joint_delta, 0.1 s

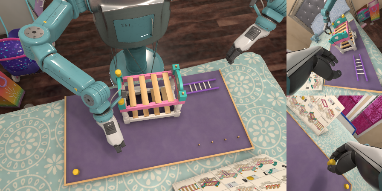R joints 122 27 -110 76 78 -52 47, 724 -149 155, 1 -1 -100, 99 16 1, 17, tips 15 30 124, 24 61 126, 7 62 125. L joints 116 77 -75 100 116 -81 -32, 513 346 264, 0 0 -100, -50 86 0, 26, tips 15 -26 124, 24 -67 126, 6 -67 125. Torso joints 122. Base. Camera 916 -65 876, -45 5 -89, 18 98 -3

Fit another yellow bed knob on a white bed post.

R516472534528547494429485t501506498i499496499m499498499 L500500500500500501500501t500500500i500500500m500500500
